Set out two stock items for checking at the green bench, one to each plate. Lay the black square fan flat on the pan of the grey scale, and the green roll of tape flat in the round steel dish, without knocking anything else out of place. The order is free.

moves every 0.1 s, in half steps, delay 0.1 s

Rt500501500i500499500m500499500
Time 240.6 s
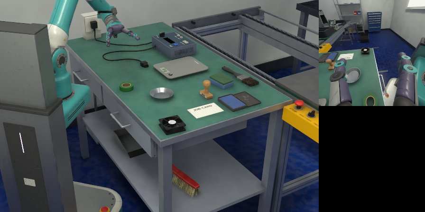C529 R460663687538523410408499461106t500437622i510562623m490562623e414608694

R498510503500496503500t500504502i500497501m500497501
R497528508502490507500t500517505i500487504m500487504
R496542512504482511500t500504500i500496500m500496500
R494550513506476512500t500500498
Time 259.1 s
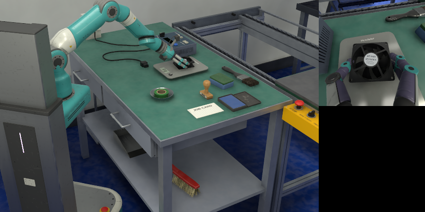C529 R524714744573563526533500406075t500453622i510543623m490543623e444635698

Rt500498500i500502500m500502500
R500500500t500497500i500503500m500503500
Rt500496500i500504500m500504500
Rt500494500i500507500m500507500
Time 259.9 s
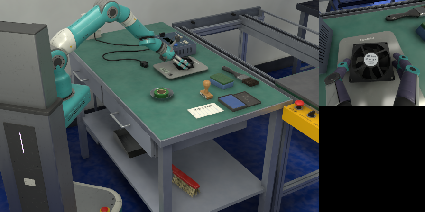C529 R525714744573563526533500406090t500446622i510551623m490551623e444635698

R500490500t500497500i500504500m500504500
R500474500501498498500t500499500i500501500m500501500
R498454499502498497500t500496500i500504500m500504500
R494440498502498497500m500503500
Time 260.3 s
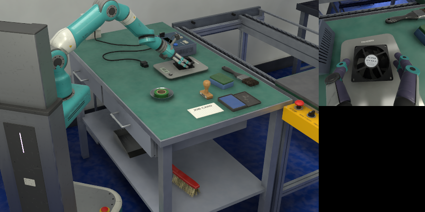C529 R525711744574562527534500406094t500445622i510554623m490554623e444634698

R484430495502498497500
R475424490502498497500
R466428488504500498500
R460440486
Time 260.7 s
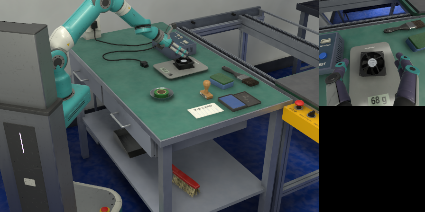C529 R521696743575560529535502406100t500442622i510557623m490557623e439624694

R463452486501500498500
R467462487
R479478491
hold
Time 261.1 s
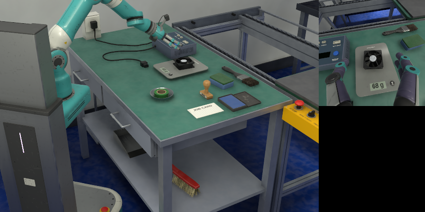C529 R513686740575558530535502406100t500442622i510557623m490557623e431614689

R500500500
hold
R500500500500498500500
hold
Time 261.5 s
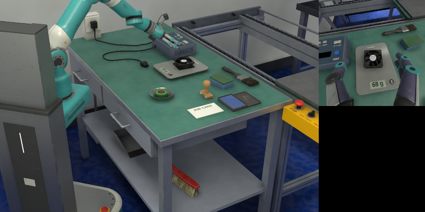C529 R513686740575559530535502406100t500442622i510557623m490557623e430613689

hold
hold
hold
hold
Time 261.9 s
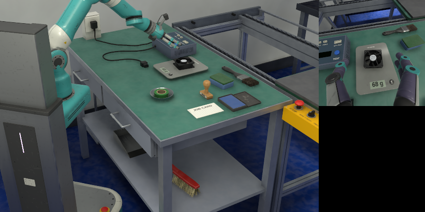C529 R513686740575559530536502407100t500442622i510557623m490557623e430613689

hold
hold
hold
hold
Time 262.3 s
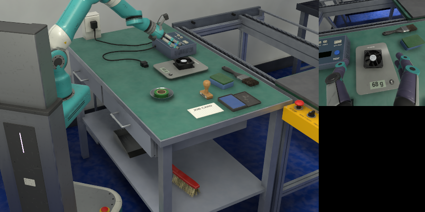C529 R513686740575559530536502407100t500442622i510557623m490557623e430613689

done
